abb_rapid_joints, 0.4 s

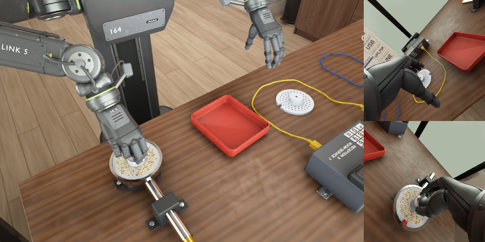R joints 116 50 -122 119 64 -53 68, 516 -161 85, -1 0 -100, 98 21 -1, 26, tips 13 19 104, 20 57 105, 5 57 105, -9 34 55, -18 33 50. L joints 86 79 -76 143 65 -81 65, 405 245 128, 0 0 -100, -100 0 0, 81, tips 13 10 103, 18 -89 104, 3 -90 105, -11 -90 102, -24 -88 86. Torso joints 565. Camera 883 -216 538, -63 29 -72, 46 89 -4
T_ROB_R: MoveAbsJ [116.3,49.9,-122.0,119.2,63.7,-53.1,68.3], vmax, fine, tool0;
T_ROB_R: g_MoveTo 25.5;
T_ROB_R: Set_thumb [12.6,18.9,104.2];
T_ROB_R: Set_index [19.8,57.0,105.2];
T_ROB_R: Set_middle [5.0,57.1,105.3];
T_ROB_R: Set_ring [-8.7,33.6,54.8];
T_ROB_R: Set_little [-18.0,32.7,49.8];
T_ROB_L: MoveAbsJ [86.4,79.0,-75.8,143.3,64.7,-80.8,65.4], vmax, fine, tool0;
T_ROB_L: g_MoveTo 80.6;
T_ROB_L: Set_thumb [12.7,10.4,103.3];
T_ROB_L: Set_index [17.7,-89.1,104.2];
T_ROB_L: Set_middle [3.4,-89.6,105.2];
T_ROB_L: Set_ring [-10.5,-90.1,102.1];
T_ROB_L: Set_little [-23.7,-87.9,85.7];
Set_torso [565.0];

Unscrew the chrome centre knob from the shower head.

T_ROB_R: MoveAbsJ [116.2,53.8,-121.9,113.8,84.9,-39.9,25.2], vmax, fine, tool0;
T_ROB_R: g_MoveTo 9.3;
T_ROB_R: Set_thumb [13.4,34.1,100.1];
T_ROB_R: Set_index [18.9,49.0,103.3];
T_ROB_R: Set_middle [5.0,49.1,102.2];
T_ROB_R: Set_ring [-8.7,33.6,51.8];
T_ROB_R: Set_little [-16.7,32.7,46.7];
T_ROB_L: MoveAbsJ [86.4,79.1,-75.7,143.4,64.8,-80.8,65.4], vmax, fine, tool0;
